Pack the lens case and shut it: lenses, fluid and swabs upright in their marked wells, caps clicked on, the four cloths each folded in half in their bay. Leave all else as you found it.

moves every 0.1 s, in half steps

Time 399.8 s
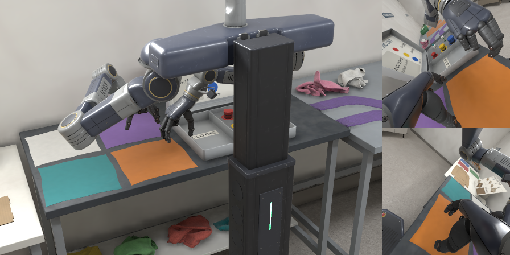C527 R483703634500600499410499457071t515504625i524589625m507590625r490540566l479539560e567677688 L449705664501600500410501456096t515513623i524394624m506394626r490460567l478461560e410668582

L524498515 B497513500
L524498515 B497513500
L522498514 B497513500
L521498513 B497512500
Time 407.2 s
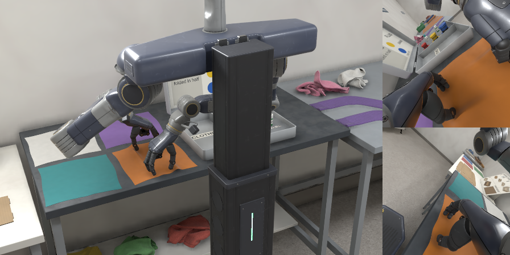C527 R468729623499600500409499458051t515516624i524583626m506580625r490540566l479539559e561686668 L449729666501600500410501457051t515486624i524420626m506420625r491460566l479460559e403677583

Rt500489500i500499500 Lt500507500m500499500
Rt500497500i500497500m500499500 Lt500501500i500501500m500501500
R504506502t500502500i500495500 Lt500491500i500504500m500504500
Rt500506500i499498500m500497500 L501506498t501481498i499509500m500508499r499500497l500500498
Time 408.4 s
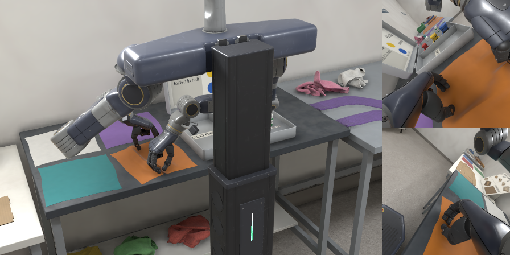C527 R468730623499600500409500458004t516542620i523563623m506560623r491540560l479540554e561686668 L450729666501600500410502457043t515479624i524420626m506422625r490459565l478460559e404678583

Rt500505499i500495499m500495499r500500497l500501498 Lt500511501i500501500
Rm500496499l500501498 Lt500511501l501501501
Rt500499501i500499500m500499501r499501498l500501498 L499502497t500511500i500501500
Rt500496502i500500501m500500501
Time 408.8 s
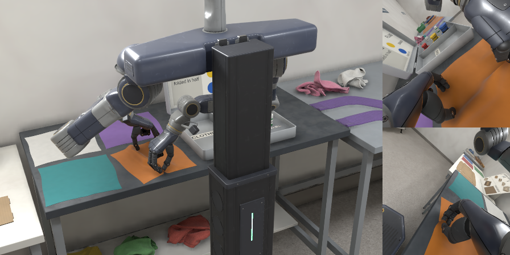C527 R468729623499600500409500457000t516544620i523560623m506557623r490540558l479541552e561686668 L450729666501600500410501457049t515485624i524421626m506422625r490460566l479461560e404677584

Rt499495502i500501501m500501501l500501499
Rt499495502r500502499 Lm500499500
Rt499486503i501506501m500509502r500499507l500499505
Rt499479503i501514502m500517502r500499508
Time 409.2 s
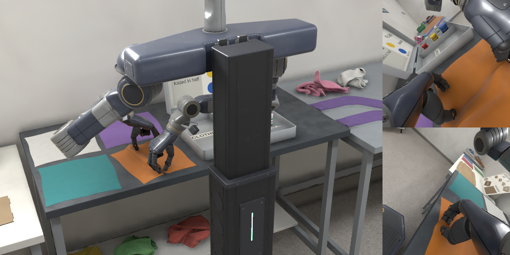C527 R468729623499600500409499457013t515535623i523563624m506562624r490540560l478541554e561686668 L450729666501600500410501457050t515487624i524422626m506422625r490460566l479461560e404677584

Rt500478502i501517502m500519502r500499507 Lt500504501
Rt500480500i500517500r500501503
Rt500484500i500513500m500507500r500500502l500500502 Lt500503501
Rt500489499i500509499
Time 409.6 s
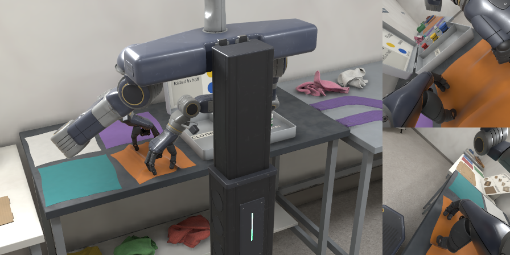C527 R468729623499600500409499457052t515513624i524582625m506577625r490540566l478540557e561686668 L450729666501600500410501457051t515487625i524422625m506422625r490460566l479461560e404677584

Rt500494500i500502500m500503500r500500501 Lt500502500
Rt500498500i500497500
Ri500495500m500503500l501499501 Lt500501500
Rt500502500
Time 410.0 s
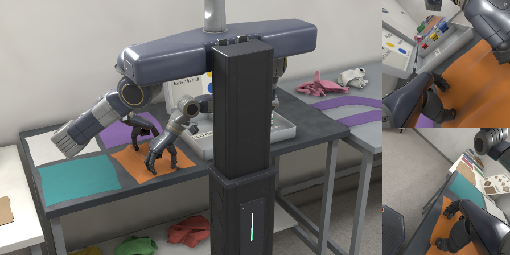C527 R468729623499600500409499458055t515509624i524580625m506579625r490540566l479540559e561686668 L449729666501600500410501457050t515487625i524422625m506422625r490460566l479461560e404677584

Rt500503500i500496500 Lt500501500
Rt500504500
Rt501505501 Lt499500500
Rt501505501
Rt501505500m500499500
R501504498t500506500 Lt500499500
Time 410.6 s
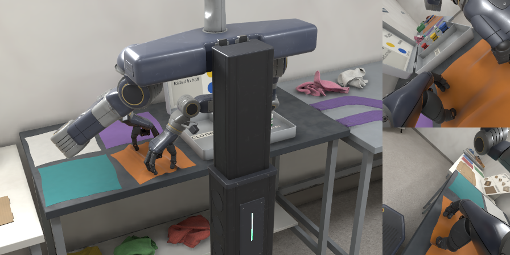C527 R468729623500600500409500458052t515512624i524578625m506579625r490540566l479539559e561686668 L449729666501600500410501457050t515486625i524422625m506422625r490460566l479461560e404677584

Ri500501500 L500504500
Rt501507500
Rt501507500 Lt499498500
R497504497t501508500 L504504500
R492504494 L508504501
R490504493t501509499 L512504503t499497500
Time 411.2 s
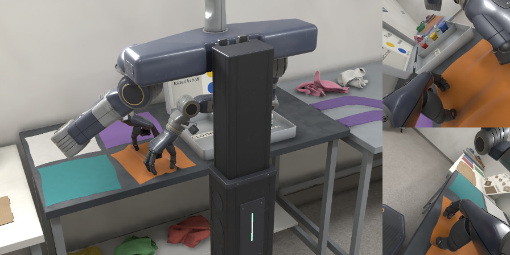C527 R468729623500600500409500458051t515512625i524578625m506579625r490540566l479539559e560686668 L450729666501600500410501457051t515488625i524422625m506422625r490460566l479461560e404677584

R490504493t501510499 L513504505t500495499
R490504493 L515504506t500493499
R490504493t501509499 L516504504t500492499
R490504493i501503501 L514502504i500497500
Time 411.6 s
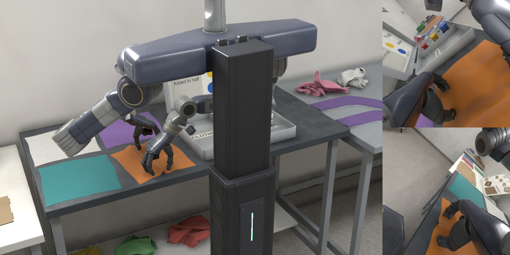C527 R465729622500600500410500457047t515515624i523577625m506578625r490540566l479539559e558686668 L452729667501600500410501457048t515486624i524424625m506423625r490460566l479461560e404678586

R492504494 L514502504t500494500
R492504492t500506500 L514502504i500496500
R492504492 L514502504
R492504494t500501500i500507500 L512504503m500498501
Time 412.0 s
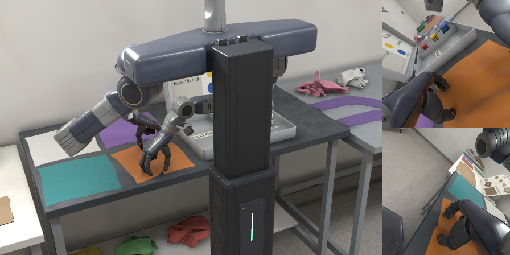C527 R464729621500600500409500457044t515518624i524575626m506578625r490540566l479539559e556687667 L454729668501600500410501457049t514486624i524421625m506422625r490460566l479461560e405678587

R493504495t500502500i500507500 L510502502i500501500
Rt500502500 Lt501493500
hold
Lm500497501
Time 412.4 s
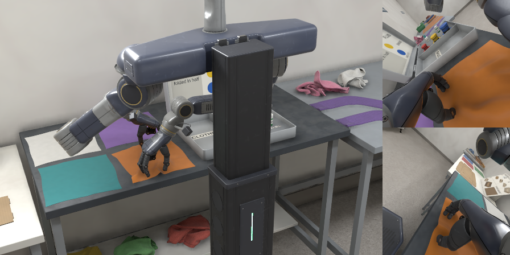C527 R463729621500600500409500457049t515516625i524581626m506578625r490540566l479539559e555687667 L455729669501600500410501457048t515485624i524421625m506423625r490460566l479461560e405678588

Ri500501500
Ri501500500 Lm500497500
Ri500499500
Rt500501500i500501500m500502501 Lt501497499i500498500m500494500
R501500498 L504496500t501498499
R501494498t500500499i500501500m500502500 L505488498
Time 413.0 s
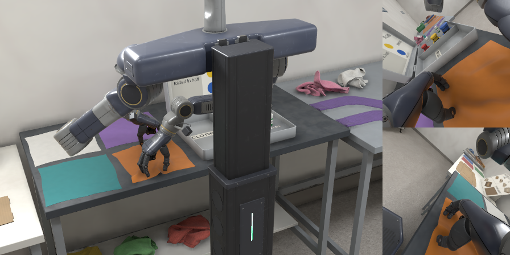C527 R463729621500600500409500458050t515516625i524581626m506579625r490540566l479539559e555687667 L455729669501600500410501457048t515482624i524420625m506418625r490460566l479461560e405678588

R501486498i500499500 L503480499t500503500m500499500
R502480496499500502500t500498500 L501478498t500505501m500502500
R503480497t500497500 L501482498
R503484499t500496501i500501500m500502500 L499486497t500505500i500498500m500500499
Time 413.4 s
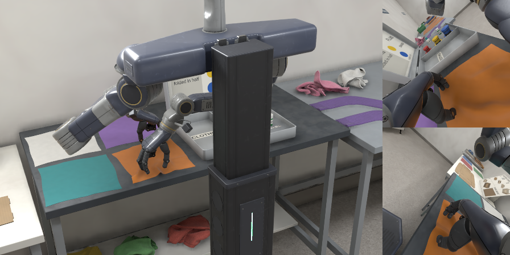C527 R463726621499600500410499457051t515515624i524581626m506581625r490540566l479539559e554686668 L455725669501600500410501457053t515486624i524420625m506418625r490460566l479461560e404677588

R506490502t500497500 L492492494t500503500m500499500
R509494504t500495500i500504500m500504500 L482496490t500504500i500496500m500497500
R514496508t500496500i500504500 L476498485
R518498510t500496500i500504500m500504500 L474498485t500504500i500495500m500496500
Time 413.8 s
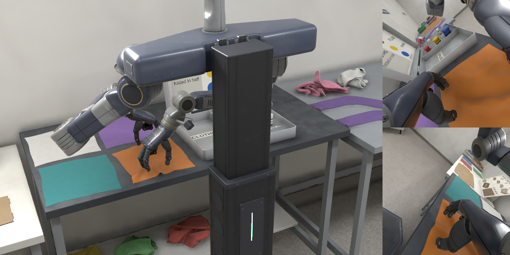C527 R464724622499600500409499458059t515510624i524584626m506584625r490540566l479539559e556686669 L451724667501600500410501457059t515490624i524416625m506416625r490460566l479461560e403676585

R517500507t500497500i500503500m500503500 L477498488i500497500
R511502505 L484500491
R506508502t500498500 L492506494
R503514499t500499500i500501500 L499512497e497498501
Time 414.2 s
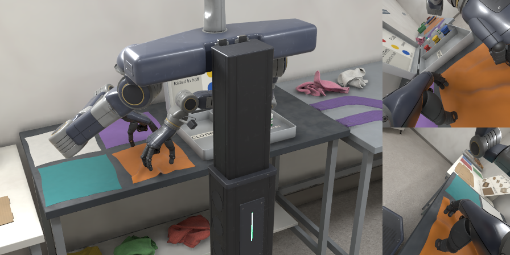C527 R467725623499600500410499457065t515507624i524587626m506587625r490540566l479539559e559685669 L447724665501600500410501457065t515493624i524413625m506413625r490460566l479461560e403677582

R501518498 L501516498
R501516498 L501518498
R501512498 L503516499
R502508501 L503510499
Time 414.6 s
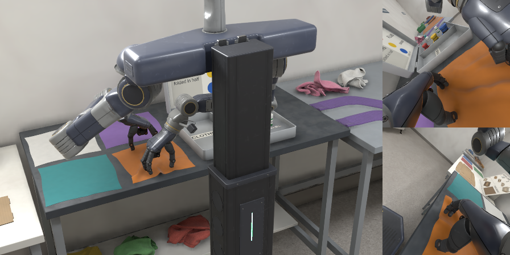C527 R466728623499600500409499457066t515506624i524587626m506587625r490540566l479539559e560687668 L447728665501600500410501457065t515493624i524413625m506413625r490460566l479461560e403677582

R502504501
hold
hold
L503500499
R501504498 L503502499
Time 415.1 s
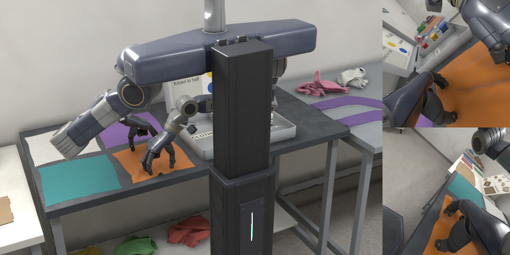C527 R466729623499600500409499457066t515506624i524587626m506587625r490540566l479539559e560687668 L447729665501600500410501457065t515493624i524413625m506413625r490460566l479461560e403678582

R503506499
R503508499 L501502498
L501504498
hold
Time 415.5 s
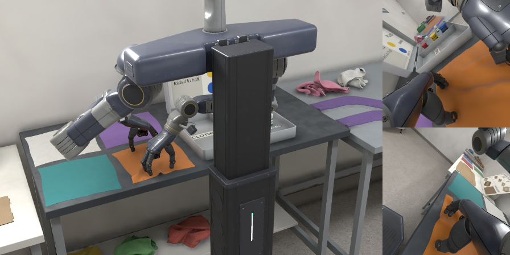C527 R466729623499600500409499458066t514506624i524587626m506587625r490540566l479539559e560687667 L447729665501600500410501457065t515493624i524413625m506413625r490460566l479461560e404678582

hold
L501504498t501501500
Rt501501501
Rm500501501
Lm500499500
Rt502501500m500501500
Rt501500500m500499500
Rt501505500i500497500m500497500r500500499l500500499 Lt501495500i500505500m500505500
R503508499497500501500t501510500i500495500m500494499r500500497l500500497 L501504498
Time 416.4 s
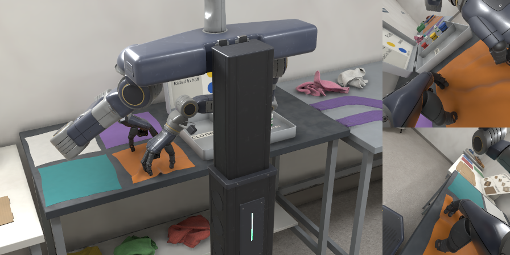C527 R466729623499600500410499457065t514506625i524586626m506586625r490540566l479539559e560687667 L447729665501600500410501457063t515493624i524415625m506414625r490460566l479461560e404678582

Lt500494500i500505500
Rt501511500i500496500m500495500r500500497 Li500505500m500505500
Rt501512500i499496500m500496500r500500497l501501498 Li500505500m500505500
R500506500i499496500l501501498 Lt500499500i500505500
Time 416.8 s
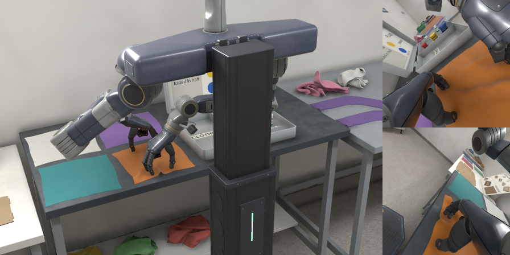C527 R467729623500600500410499457058t514508625i524582626m506579625r490540562l479540555e560687668 L447729665501600500410501457058t515493624i524422625m506417625r490460566l479461560e404678582

Ri500496500m500497500r500500497l501501498 L501506498i500505500m500505500
Rt501512499i500496500m500498500r500500497l500500498 Li500505500m500505500
R499508497t501512499i500496500m500498500l500500498 L499504497i500505500m500505500
Rt501513499m500498500r500501497l500500498 Li500505500m500505500
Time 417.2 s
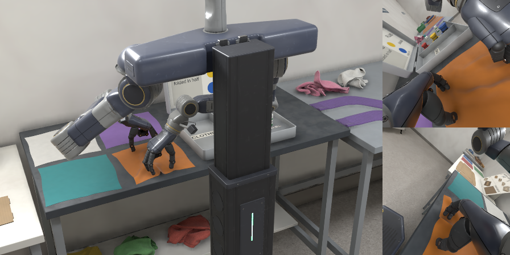C527 R467729624499600499409499458054t514510624i523580626m506577625r490540559l479540553e560687668 L448729665501600500410501457056t515494624i524425625m506421625r490460566l479461560e404678582

R499506497t501513499i500495499m500497499l500501498 Li500505500m500505500
Rt501513499 L499506497i500506500m500505500
Rt501513499i500495499m500497500r500501499 Li500503500m500505500
Ri500497500l500501499 Li500501499m500505500
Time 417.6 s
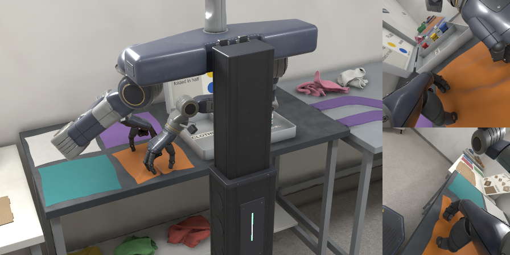C527 R467729624500600499409499458047t514513624i523575625m506574624r490541557l478541551e560687668 L448729665502600501410502457052t515494624i524426626m506427625r490460566l479461560e404678582

Rt501513499i500497500m500498500r499501499 L497506497m500505500
R497508497t501513499m500498500r499501499 L497504497i500501500m500505500
Rt501513499i500497500m500498500r499501499 Li500499500m500505500
R497506497m500498500r500501499 Lt501496500m500501499
Rt501514499m500498500 L497506497t501491500i499503500m500503499r500500499l500500499
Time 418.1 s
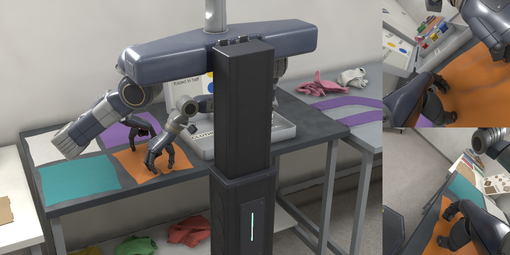C527 R467729624500600500410500457041t514515624i523571625m506571624r490543556l478542550e560687668 L448729665501600501410502457049t515492624i524426625m506430625r490460566l479461560e404678582

Ri500498500m500498500 Lt501487499i499505499m500505498r500500497l500500497
Rt501513499i500498500m500498500 L499506497t501487500i499506499m500505499l501500497
Ri500498500m500498500 Lt501488499i500507499m500504499r500500497
Rt502514499i500498500m500498500 Lt501489500i500505500m500503500r500500497l501499497
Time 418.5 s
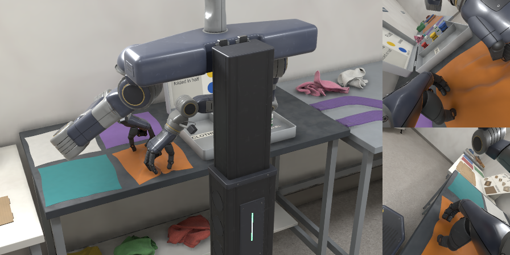C527 R467729623500600500410500457037t514517625i523569625m506568624r490543556l478542550e560687668 L447729665500600500410501457038t515486624i523432624m506435624r490460563l479461557e403678582

Rt502514498i500498500m500498500 Lt500489499i500503500m500503500
R499506497t502515498i500498500m500498500 Lt500489499i500503500m500503500r500500497
Ri500497500m500498500 Lt500488499i500503500m500503500r500499497l500500498
Rt501512498m500498499 Lt500488499i500503500m500503500l500500498
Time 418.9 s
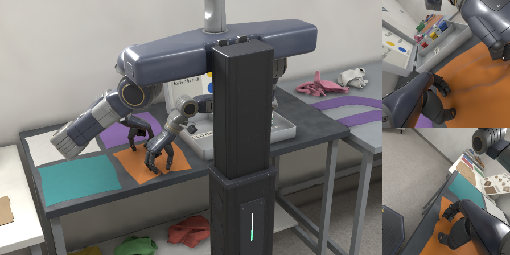C527 R467729623500600500410499457029t515523624i524567625m506566624r490543556l478542550e560687668 L447729665500600500410500457033t515485624i523435625m506439624r490460559l479460554e403678582

Rt501511498i500497499m500498499 Lt500487499i500503500r500499497l500500498
R501504498t501510498m500497499 Lm500503500l500499498
Rt501507499i500497499m500498500 Lt501487499i500503500r500499498
Lt500487498i500503499m500503499
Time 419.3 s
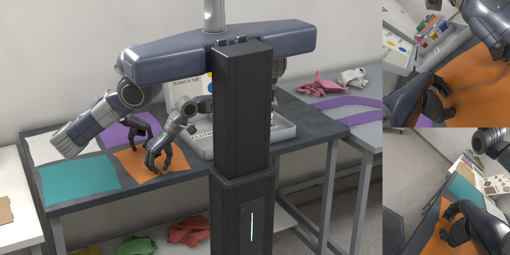C527 R466729623499600499409499457018t515531623i524565624m506563623r490543556l478542550e560687667 L446729665500600500410500457028t515483624i523438625m506442624r490459557l478459551e403678582

Rt500504499m500499500 Lt500486498r500499499l500499499
Ri500498500m500498500 Li500503499m500502499r499499499
Ri500498500 Lm500502500
Rt500503500 Lr499499499
Ri499497500m500498500 Lt501490499r500499500
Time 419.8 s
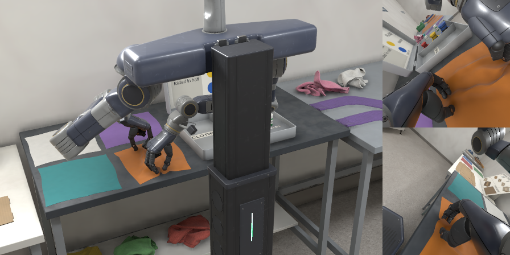C527 R466729623499600499409498458016t515533623i524564624m506562624r490543556l478542550e560687667 L447729665500600500410500457020t515478624i523442623m506445623r490457556l478458551e403678582

Rt500504500 Li500500501
Ri500497500m500498500 L506500500t501494499i500495501m500494501r500501502l500500502
Rt501505499i500497500m500497500 L506494500500500500500t500497500i500490502m500488502r500502506l501501503
R502504501t501506499i500496500 L504486500t499508501i500483501m500480502l500501506
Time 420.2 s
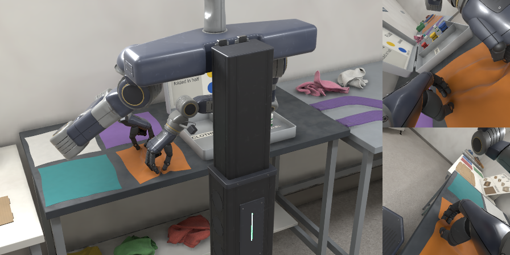C527 R466729623499600499409498458013t516534623i523562625m506561624r490543556l478542550e560687667 L447729665500600500410500457023t516474623i523435625m506437625r490459559l478459553e403678583

L503480499499500502500t499505501i500491501m500489501r500501508l500502504
Rm500496499 L503480499t500509500i500490500m500488500
Rt500504499i500496499m500497499 L506484500t500503500i500497500m500497500r500501503l500500502
Rt500504499i500496499m500497499 L514488504t500511500i500490500m500489500r500500501l501500502
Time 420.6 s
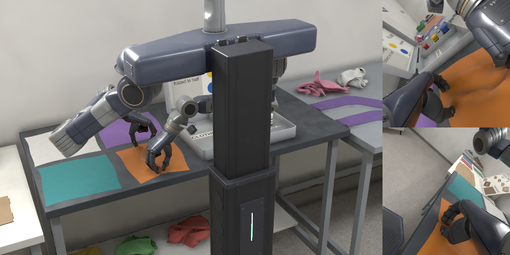C527 R466729623498600499409498458006t516538622i524561625m506557624r490543556l478542550e561687667 L448725665500600500410499457043t515482624i523424626m506424625r490460566l478460557e402676583

L517494505t500504500i500497500m500497500
Ri499496499 L511502505499500502500t500511500i500490500m500490500
Ri499496499 L504508502m500493500l500500501
Rt500503499i499496499m500499500 L501514498
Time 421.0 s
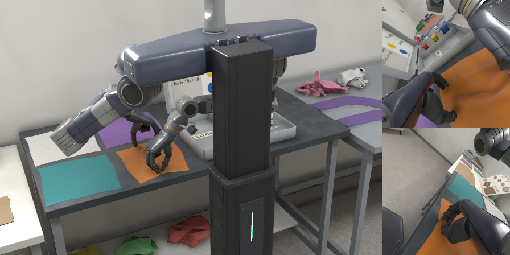C527 R466729623498600499409498458003t516540622i523560625m506556623r490543556l478542550e560687667 L450726666499600499410499457063t515492624i523414626m507414625r490460566l478460558e403676585

Rm500499500 L502516496
L503514499
Ri500496499m500499500 L502510501l501501501
L503506499
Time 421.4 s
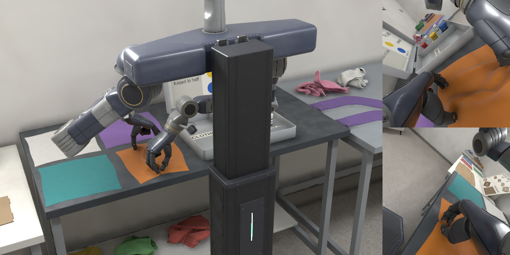C527 R466729623498600499409498458002t516540622i524559625m506555623r490543556l478542550e560687667 L450729666499600499410499457066t515494624i523413626m507413625r490460566l479461559e404678585

hold
Ri499496499m500499500
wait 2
Rm500499500
L502502501
Rt500503500 L503504499
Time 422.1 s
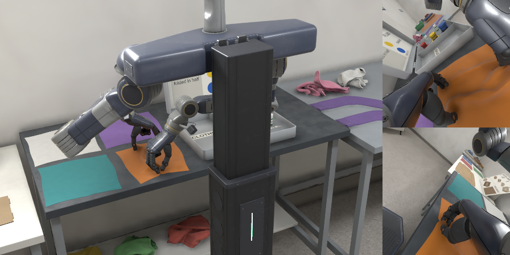C527 R466729623498600499409498458002t516540622i523559625m506555624r490543556l478542550e560687667 L450729666499600499410499457066t515494624i523413626m507413625r490460566l479461560e404678585

Ri500496499 L503506499
L501506498i500499500
Ri499495499m500498500
Rt500504499i499495499
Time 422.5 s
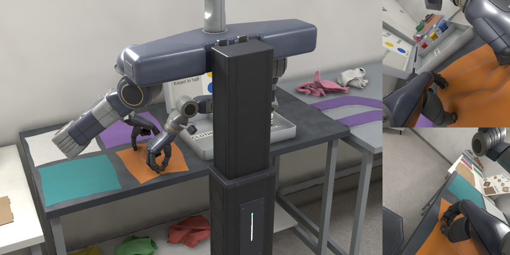C527 R466729623498600499409498458001t516540623i523558625m506555624r490543556l478542550e560687667 L450729666500600500410500457066t515494624i523414626m507413625r490460566l479461560e404678584

Rm500497499 L501506498m499499501
Li501498500
Rt500505498
Ri499495498
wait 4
Lt500494500i500504500m500505501
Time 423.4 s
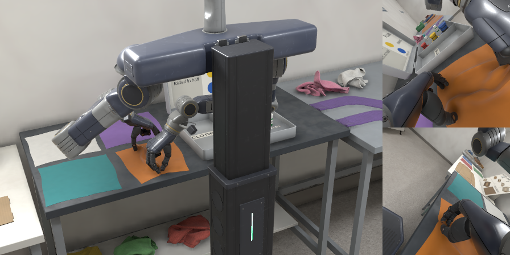C527 R466729623498600499409498458001t516540623i523557625m506554624r490543556l478542550e560687667 L450729666500600500410500457067t515494624i524412626m506413625r490460566l479461560e404678584

hold
Li500505500m500505500
Lt500495500i500505500m500505500
Lt500496500i500505500m500505500
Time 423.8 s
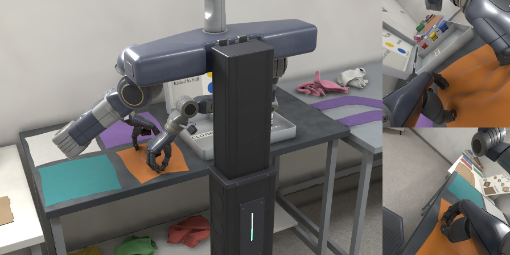C527 R466729623498600499409498458001t516540623i523557625m506554624r490543556l478542550e560687667 L450729666500600500410500457058t515488624i524416626m507415625r490460566l479461560e404678584

L499508497t500496500m500500501
Lt500496500i499505500
Lt500496500m500499500
Li500505500
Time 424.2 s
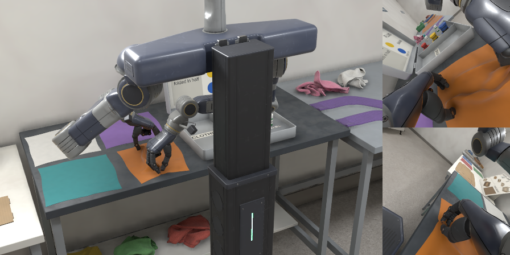C527 R466729623498600499409498458001t516540623i523557625m506554624r490543556l478542550e560687667 L450729666500600500410500457053t515484624i524418626m507415625r490460566l479461560e404678584

Ri500495499 Lt500496500i500505500
L497506497i499500500
hold
Lt500496500
Li500500499
hold
Lt500496500m500500501
Li500499501
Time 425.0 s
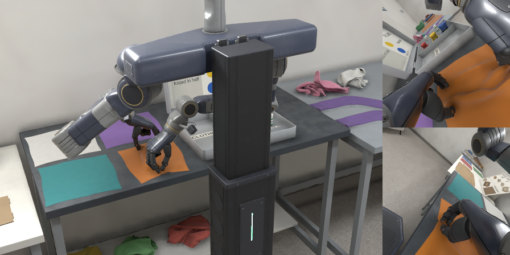C527 R466729623498600499409498458000t516540623i524557625m506554624r490543556l478542550e560687667 L450729666500600500410499457051t515481625i524417625m507413625r490460566l479461560e404678584

L501508498
Lt500496500
L501506498
hold
Lt500496500
Lt500496500
hold
Lt500495500
Lt500494499i500499500
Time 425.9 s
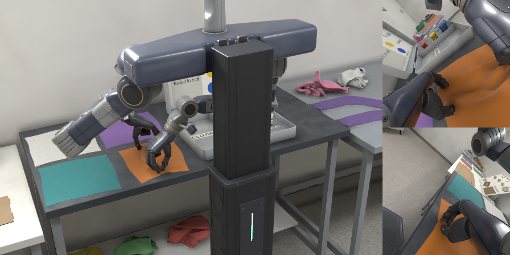C527 R466729623498600499409498458000t516540623i524557625m506554624r490543556l478542550e560687667 L450729666499600500410499457049t515478625i524416626m507413625r490460566l479461560e404678584

hold
Lt500493498i500502500m500503500
Lt501489497i499506499m500507499r500500497l500500498
L501506498499500502500t501483495i499510499m500511499l501500497
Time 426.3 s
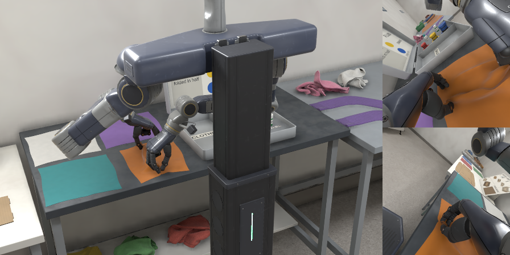C527 R466729623498600499409498458000t516540623i524557625m506554624r490543556l478542550e561687667 L450729666500600500410500457040t515471623i524417626m507414625r490460565l479461559e404678584

L501506498t501485495r500500497
L498506499t501489496i499510499m499508499r500500497l501499497
L496508498t501493498i499511499m499505499r500500497
Li499511499m500504499l500500498
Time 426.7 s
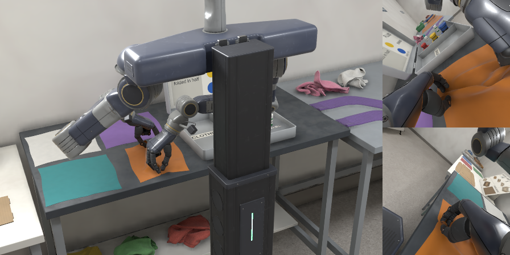C527 R466729623498600499409498458000t516540623i524557625m506554624r490543556l478542550e561687667 L451729666500600500410500457018t517456619i523420625m506425624r490460561l479461555e405679584

Li499512499m500503500r500500497l500500498
Lt500497500m500503500l500500498
Li500512499r500499497l500499498
Lt499497500i500512499m500503500l500499498
